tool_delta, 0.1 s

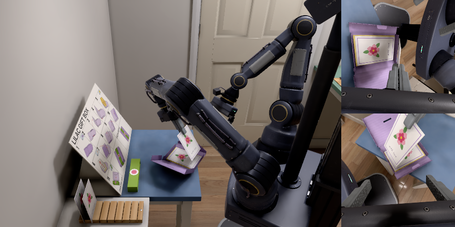R 190 738 999, -45 83 -33, -59 0 81, 110. L 60 731 953, 50 82 -28, 72 -57 -40, 0. Base. Camera 880, 1 56 83, 100 -1 0

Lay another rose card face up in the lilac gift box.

R500500500 L500497505 B500500500
